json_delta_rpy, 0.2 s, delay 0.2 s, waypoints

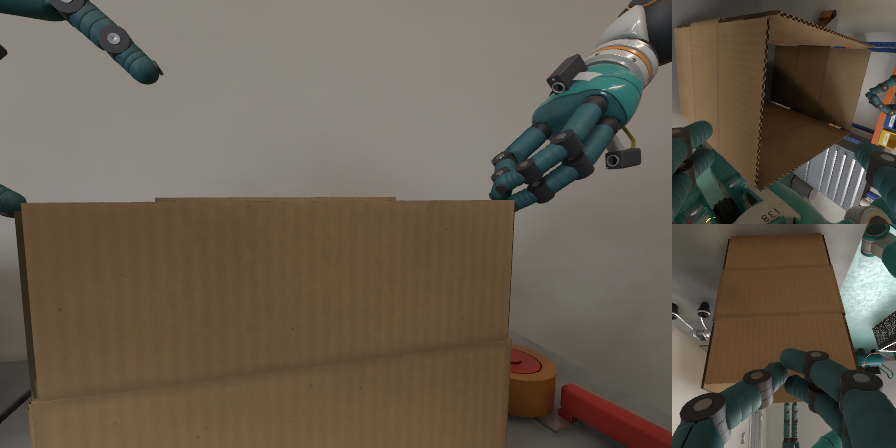R 383 -333 293, 17 70 -69, -97 24 1, 0, tips 0 -6 146, 12 5 147, -12 7 147. L 465 10 330, -22 -69 -70, -12 -69 72, 108, tips 0 63 145, 12 -62 146, -12 -62 147. Base. Camera 189 -43 287, 88 -47 -9, -47 -88 0

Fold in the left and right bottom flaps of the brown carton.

{"right": {"position": {"x": 4.3, "y": 23.5, "z": -27.1}, "rotation": {"roll": -1.6, "pitch": 0.3, "yaw": -0.1}, "thumb": {"thumb_x": 0.0, "thumb_y": 20.4, "thumb_z": -11.1}, "index": {"index_x": 0.0, "index_y": -16.4, "index_z": -8.2}, "middle": {"middle_x": 0.0, "middle_y": -14.9, "middle_z": -7.0}}, "left": {"position": {"x": -6.4, "y": -23.6, "z": -27.0}, "rotation": {"roll": 0.3, "pitch": -3.8, "yaw": -1.6}, "grip": 0.86, "thumb": {"thumb_x": 0.0, "thumb_y": 0.2, "thumb_z": -0.1}, "index": {"index_x": 0.0, "index_y": -0.4, "index_z": -0.1}, "middle": {"middle_x": 0.0, "middle_y": -0.4, "middle_z": -0.1}}, "base": {"forward": -0.4, "left": 0.4, "turn_left": 0.0}}
